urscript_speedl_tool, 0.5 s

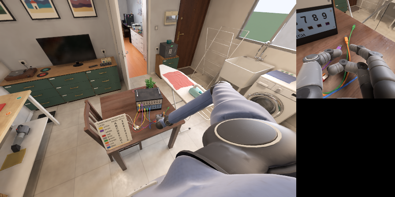R 160 947 703, 23 58 78, 95 4 -31, 0, tips 0 -22 168, 15 19 178, -15 -25 119. Base. Camera 1736, 0 69 72, 100 0 0

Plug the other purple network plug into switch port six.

speedl(in_tool([0.003, -0.017, 0.004, -0.26, 0.01, 0.27]), a=5)
rq_move(255)
set_thumb([0.000, 0.000, 0.003])
set_index([0.000, 0.000, 0.000])
set_middle([0.000, 0.000, 0.000])
set_base([0.000, 0.000, 0.000])
